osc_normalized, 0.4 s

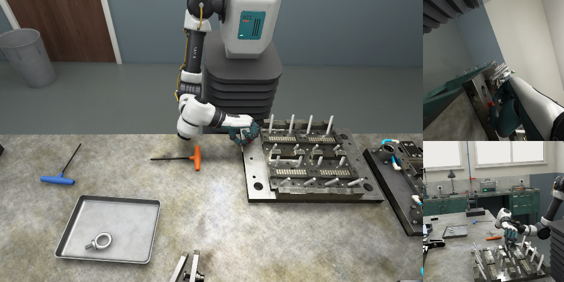R 454 -19 30, 38 49 -79, -31 87 38, 1, tips 17 34 106, 18 58 108, 7 44 69, -10 41 61, -21 40 55. Camera 1022 -208 686, -66 6 -75, 5 100 5

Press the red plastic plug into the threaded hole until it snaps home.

[0.000, 0.000, 0.006, 0.000, 0.000, 0.000, 1.00, 0.000, 0.000, 0.000, 0.000, 0.000, 0.000, 0.000, 0.000, 0.000, 0.000, 0.000, 0.000, 0.000, 0.000, 0.000]
